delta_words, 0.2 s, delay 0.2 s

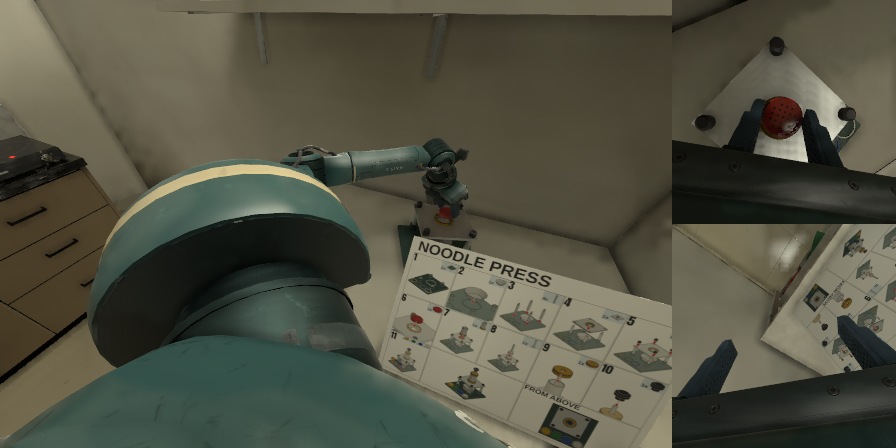R 382 229 -16, 0 100 0, -40 0 92, 110. L 321 431 552, 45 87 20, 43 -2 -90, 42. Base. Head 66 42. Camera 589, 0 66 75, 100 0 0

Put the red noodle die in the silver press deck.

R right 0 L right 1 down 4 tipaway 0 close 10 B500500500
